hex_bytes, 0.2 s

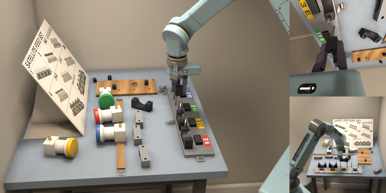R 102 578 1075, 0 100 0, -100 0 -7, 23. Base. Camera 692, 0 49 87, 100 1 0

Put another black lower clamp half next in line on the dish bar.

8047F9862800800800D08800800800
